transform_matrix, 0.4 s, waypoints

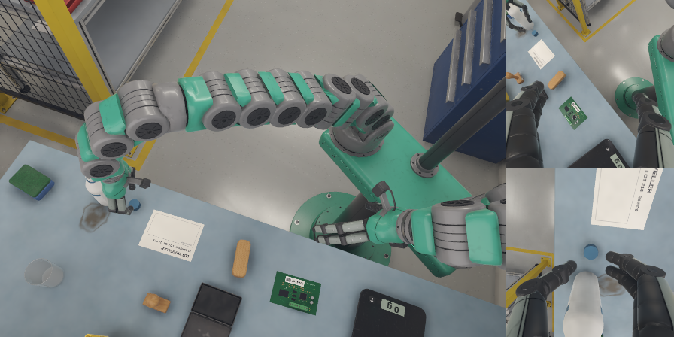R 768 -374 70, 0 0 -100, 68 74 0, 41, tips 0 -27 145, 12 31 146, -12 31 146. L 414 12 250, 14 -52 -84, -97 8 -22, 126, tips 0 75 145, 12 -74 147, -12 -74 147. Camera 737 59 943, -29 -33 -90, -82 58 6
right matrix: -0.735 0.678 -0.003 0.768 0.678 0.735 0.000 -0.374 0.002 -0.002 -1.000 0.070; gripper: 0.041; thumb: 0.000 -0.027 0.145; index: 0.012 0.031 0.146; middle: -0.012 0.031 0.146
left matrix: -0.178 -0.973 0.144 0.414 -0.849 0.078 -0.523 0.012 0.498 -0.216 -0.840 0.250; gripper: 0.126; thumb: 0.000 0.075 0.145; index: 0.012 -0.074 0.147; middle: -0.012 -0.074 0.147

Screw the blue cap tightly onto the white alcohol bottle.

right matrix: -0.735 0.679 -0.004 0.768 0.679 0.735 0.000 -0.374 0.003 -0.003 -1.000 0.059; gripper: 0.045; thumb: 0.000 -0.031 0.146; index: 0.012 0.031 0.147; middle: -0.012 0.031 0.147
